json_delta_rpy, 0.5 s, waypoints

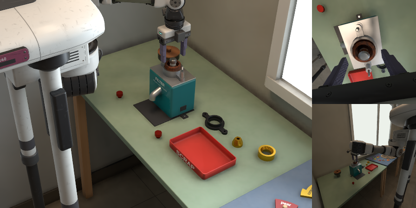R 688 157 224, 0 -1 -100, 100 0 0, 74. Base. Camera -245 -1120 1212, 44 66 -61, 83 -55 2

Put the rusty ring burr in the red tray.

{"arm": {"position": {"x": -0.3, "y": -0.3, "z": -29.6}, "rotation": {"roll": 0.2, "pitch": 0.1, "yaw": 0.0}}}
